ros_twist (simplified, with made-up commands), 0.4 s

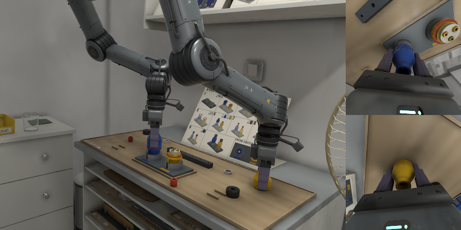R 408 -368 29, 0 0 -100, -84 -54 0, 53. L 269 -3 87, 0 0 -100, -66 -75 1, 53. Base. Camera -390 -792 398, 67 71 -20, 73 -68 6

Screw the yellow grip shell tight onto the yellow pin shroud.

right_twist: {linear: {x: 0.000, y: 0.000, z: 0.000}, angular: {x: 0.00, y: 0.00, z: 0.00}}
right_gripper: {position: 0.043}
left_twist: {linear: {x: -0.001, y: 0.000, z: 0.000}, angular: {x: 0.00, y: -0.02, z: 0.00}}
left_gripper: {position: 0.063}
cmd_vel: {linear: {x: 0.000, y: 0.000}, angular: {z: 0.000}}
